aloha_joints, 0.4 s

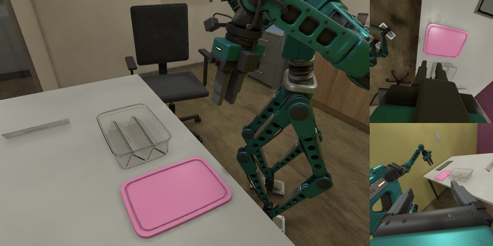R joints 38 27 -13 116 -66 81 -25, 363 -54 372, -18 97 -15, 97 16 -18, 94. L joints -55 61 84 107 79 -107 122, 231 596 243, 18 7 -98, 68 71 17, 25. Torso joints 172. Camera 162 1083 498, 26 -79 -55, -95 -31 -1
[-0.963, 1.064, 1.458, 1.867, 1.373, -1.867, 2.122, 0.26, 0.656, 0.470, -0.222, 2.017, -1.146, 1.420, -0.441, 1.00, 0.172]

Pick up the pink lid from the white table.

[-0.950, 1.084, 1.423, 1.857, 1.300, -1.888, 2.105, 0.26, 0.656, 0.470, -0.222, 2.018, -1.146, 1.420, -0.441, 1.00, 0.172]
